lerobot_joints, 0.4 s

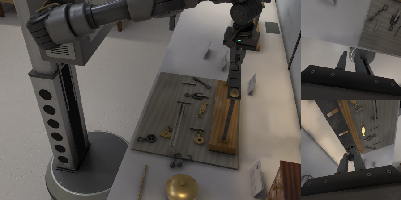R joints 110 -5 -119 41 -71 42 63, 678 -43 1063, 5 22 -97, -98 19 -1, 17. L joints 125 50 -127 139 -68 8 -8, 375 330 981, 0 0 -100, -1 -100 0, 24. Torso joints 727. Base. Camera 578 -1038 1647, -17 75 -64, 97 23 1
{"right_j1.pos": 109.7, "right_j2.pos": -4.9, "right_j3.pos": -118.8, "right_j4.pos": 41.3, "right_j5.pos": -70.8, "right_j6.pos": 41.9, "right_j7.pos": 62.7, "right_grip.pos": 16, "left_j1.pos": 125.3, "left_j2.pos": 50.4, "left_j3.pos": -127.0, "left_j4.pos": 138.6, "left_j5.pos": -68.3, "left_j6.pos": 8.0, "left_j7.pos": -7.9, "left_grip.pos": 22, "t1.pos": 727.1, "forward.pos": 0.0, "left.pos": 0.0, "turn_left.pos": 0.0}

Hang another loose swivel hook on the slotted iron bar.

{"right_j1.pos": 108.5, "right_j2.pos": -4.5, "right_j3.pos": -118.0, "right_j4.pos": 41.9, "right_j5.pos": -70.3, "right_j6.pos": 40.3, "right_j7.pos": 63.0, "right_grip.pos": 14, "left_j1.pos": 125.3, "left_j2.pos": 50.3, "left_j3.pos": -127.0, "left_j4.pos": 138.5, "left_j5.pos": -68.3, "left_j6.pos": 8.1, "left_j7.pos": -7.8, "left_grip.pos": 22, "t1.pos": 727.1, "forward.pos": 0.1, "left.pos": 0.0, "turn_left.pos": 0.0}
